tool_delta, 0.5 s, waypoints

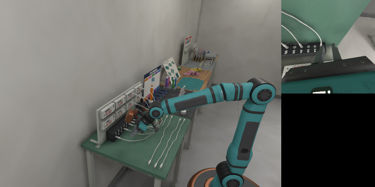R -18 687 960, -59 81 6, -9 0 -100, 24. Base. Camera 795, 2 39 92, 100 -5 0

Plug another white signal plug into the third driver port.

R598600391460506443500 B500500500
